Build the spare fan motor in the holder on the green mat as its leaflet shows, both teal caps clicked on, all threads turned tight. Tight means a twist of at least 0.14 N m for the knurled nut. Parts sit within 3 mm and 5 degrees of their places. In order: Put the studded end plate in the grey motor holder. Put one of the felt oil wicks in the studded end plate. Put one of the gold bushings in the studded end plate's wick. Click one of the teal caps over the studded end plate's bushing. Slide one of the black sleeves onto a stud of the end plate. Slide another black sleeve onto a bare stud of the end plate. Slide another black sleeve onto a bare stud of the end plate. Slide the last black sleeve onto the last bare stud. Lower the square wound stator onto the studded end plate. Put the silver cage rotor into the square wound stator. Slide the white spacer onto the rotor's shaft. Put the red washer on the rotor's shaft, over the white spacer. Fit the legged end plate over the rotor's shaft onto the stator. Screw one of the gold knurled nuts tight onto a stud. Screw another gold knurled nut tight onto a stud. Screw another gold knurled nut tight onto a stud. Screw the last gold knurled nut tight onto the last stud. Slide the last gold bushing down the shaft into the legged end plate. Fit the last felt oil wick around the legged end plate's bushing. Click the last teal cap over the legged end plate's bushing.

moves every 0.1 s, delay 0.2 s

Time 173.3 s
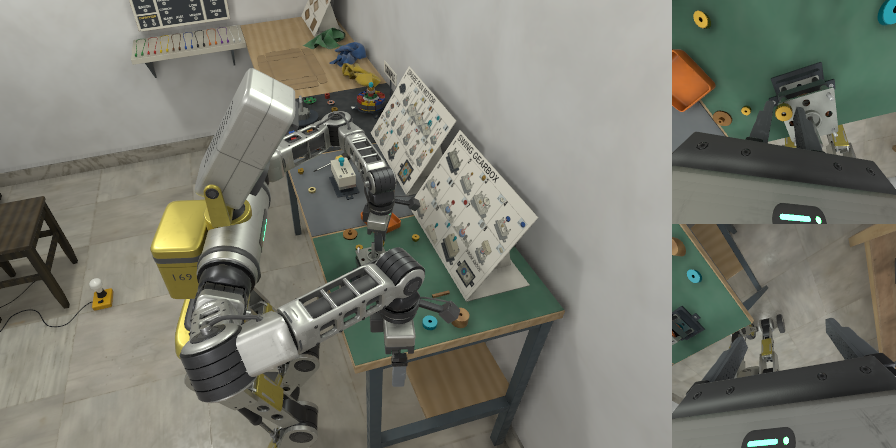C541 R516689377500600500500500400110e453635341 L518729489500600500483500401029e491677556

L500499500500445500500e500495499
L500500500500445500500
L500500500500445500500
L500500500500449500500
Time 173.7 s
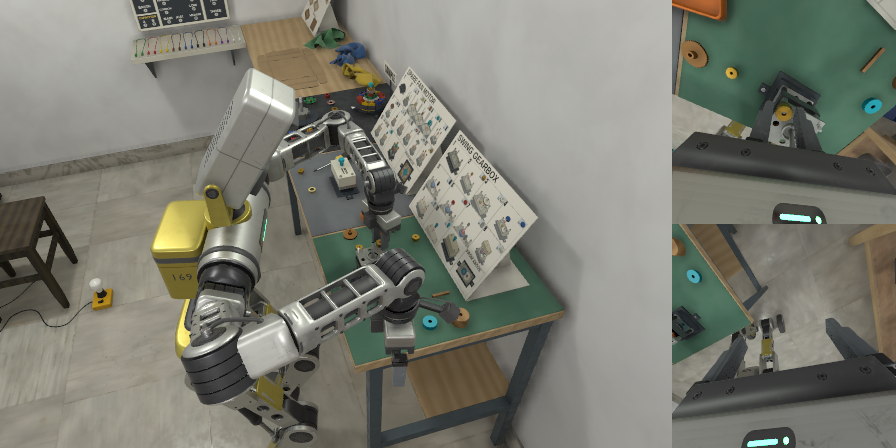C541 R516689377500600500500500400110e454636341 L517729489500600500562500422029e491676556

L500500500500454500500
L500500500500467500500
L500500500500485500500
hold
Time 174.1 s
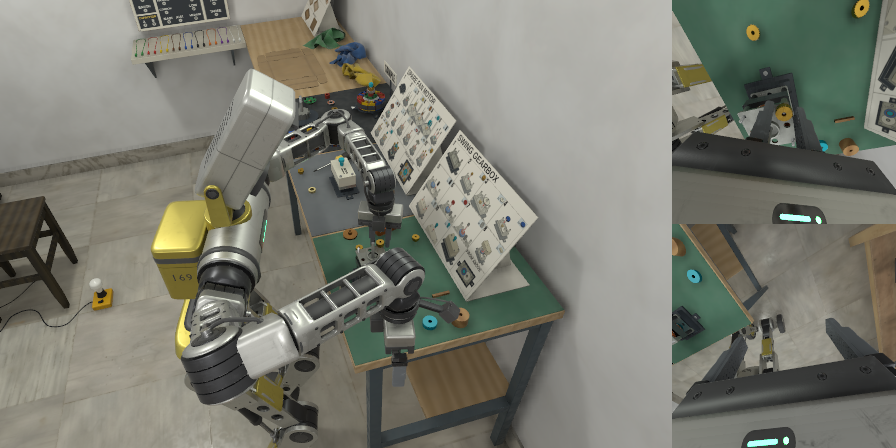C541 R516689377500600500500500400110e454636341 L518729489500600500599500488029e491676556

hold
L500500500500500500471
hold
hold
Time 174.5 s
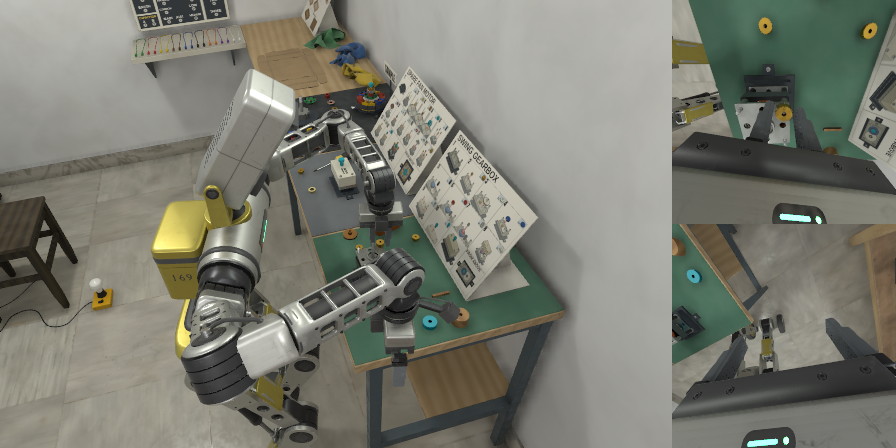C541 R516689377500600500500500400110e454636341 L518729489500600500600500501029e491676556

hold
L500500500500503500500
L500500500500518500500
L500500500500534500500
